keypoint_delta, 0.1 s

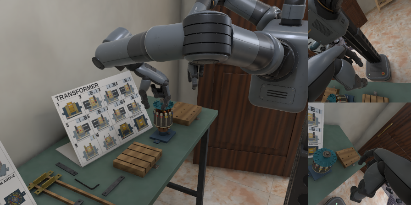R 157 415 1075, 2 100 0, 6 0 100, 41, tips 17 7 118, 27 85 119, 6 43 74, -13 41 66. L 3 383 810, -1 100 1, -100 0 -2, 20, tips 17 -21 124, 26 -72 125, 6 -44 75, -13 -40 67. Base. Camera 704, 0 42 91, 100 0 0

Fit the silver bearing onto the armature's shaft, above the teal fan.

done
